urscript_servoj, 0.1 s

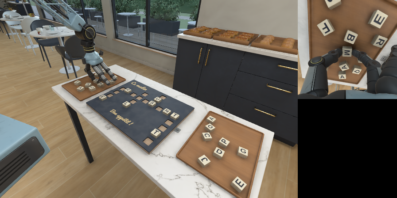R joints -44 55 -37 97 45 43 80, 729 210 34, 1 -1 -100, -10 -99 1, 27, tips 0 -27 176, 30 124 157, 0 23 179, -30 124 158. Torso joints 546. Camera 58 -404 485, 76 29 -58, 36 -93 1
servoj([-0.7615, 0.9666, -0.6506, 1.6919, 0.7895, 0.7578, 1.3996])
rq_move(210)
set_thumb([0.000, -0.027, 0.176])
set_index([0.030, 0.124, 0.157])
set_middle([0.000, 0.023, 0.179])
set_ring([-0.030, 0.124, 0.158])
set_torso([0.546])

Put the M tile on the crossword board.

servoj([-0.7633, 0.9626, -0.6531, 1.6926, 0.7867, 0.7610, 1.4017])
rq_move(216)
set_index([0.030, 0.119, 0.161])
set_middle([0.000, 0.020, 0.177])
set_ring([-0.030, 0.122, 0.160])
